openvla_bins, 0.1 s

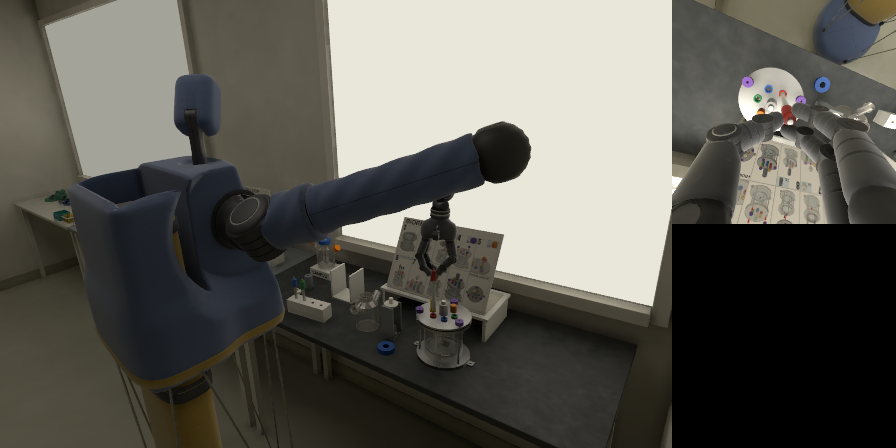R 324 146 1405, 1 94 33, -92 -13 38, 1, tips 0 -11 176, 15 19 178, -15 6 177. Base. Camera 954, -6 -94 -33

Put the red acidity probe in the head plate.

128 130 128 128 128 128 0 128 128 128 128 128 128 128 128 128 128 128 128
